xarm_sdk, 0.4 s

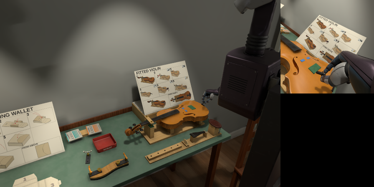R 395 -316 166, 26 29 -92, 96 2 28, 1, tips 12 30 105, 13 50 106, 6 37 55, -9 35 49, -18 34 44. Base. Camera -254 787 903, 66 -57 -49, -65 -76 -1
arm.set_servo_cartesian([394.9, -315.5, 166.5, 163.0, -15.9, 96.3])
arm.set_gripper_position(13)
arm.move_thumb(12.0, 29.7, 105.0)
arm.move_index(13.0, 50.1, 106.0)
arm.move_middle(5.5, 36.9, 55.3)
arm.move_ring(-8.6, 35.2, 48.9)
arm.move_little(-18.4, 34.4, 44.3)
base.move(0.0, 0.0, 0.0)

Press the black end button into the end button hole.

arm.set_servo_cartesian([404.3, -356.0, 149.4, 171.3, -22.9, 88.1])
arm.set_gripper_position(0)
arm.move_thumb(12.8, 38.1, 102.0)
arm.move_index(14.1, 41.8, 103.5)
arm.move_middle(5.4, 36.8, 55.6)
arm.move_ring(-8.8, 34.5, 49.3)
arm.move_little(-18.1, 34.4, 44.2)
base.move(0.1, 0.0, 0.0)
